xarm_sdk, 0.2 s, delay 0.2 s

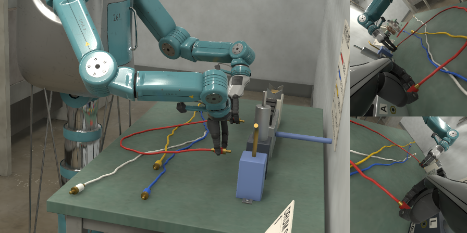R 488 -215 60, 12 4 -99, 0 100 4, 13, tips 14 30 124, 21 58 125, 4 59 125. L 484 81 59, 12 -4 -99, -1 100 -4, 13, tips 15 -31 124, 22 -58 125, 5 -59 125. Base. Camera 703 -1625 567, -23 93 -29, 97 25 6
right.set_servo_cartesian([488.2, -214.5, 59.9, 177.8, 7.0, 179.9])
right.set_gripper_position(114)
right.move_thumb(14.3, 30.4, 124.3)
right.move_index(20.8, 58.0, 125.2)
right.move_middle(4.3, 58.6, 125.1)
left.set_servo_cartesian([484.3, 80.7, 59.5, -177.8, 7.0, -179.3])
left.set_gripper_position(111)
left.move_thumb(14.7, -31.1, 124.2)
left.move_index(21.8, -58.1, 125.4)
left.move_middle(4.5, -59.3, 125.1)
base.move(0.0, 0.0, 0.0)

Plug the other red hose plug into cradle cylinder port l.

right.set_servo_cartesian([497.3, -212.2, 59.1, 178.0, 6.5, 180.0])
right.set_gripper_position(2)
right.move_thumb(15.3, 41.4, 121.3)
right.move_index(21.0, 51.0, 123.3)
right.move_middle(4.4, 54.8, 123.4)
left.set_servo_cartesian([494.8, 80.1, 58.7, -177.7, 6.9, -178.8])
left.set_gripper_position(0)
left.move_thumb(15.7, -42.1, 121.2)
left.move_index(20.5, -51.1, 122.5)
left.move_middle(4.5, -55.3, 124.1)
base.move(-0.1, -0.1, 0.0)
